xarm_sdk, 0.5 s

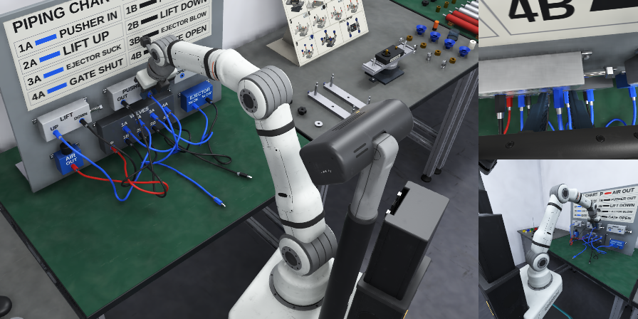R 698 -168 218, 45 -12 -88, -26 -96 0, 27. Base. Camera -219 809 1222, 37 -62 -69, -83 -55 4
arm.set_servo_cartesian([697.9, -167.9, 217.8, -179.8, -28.1, -15.4])
arm.set_gripper_position(212)
base.move(0.0, 0.0, 0.0)

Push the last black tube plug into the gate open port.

arm.set_servo_cartesian([671.7, -164.1, 242.4, -179.8, -28.8, -18.9])
arm.set_gripper_position(220)
base.move(-0.1, 0.0, 0.0)
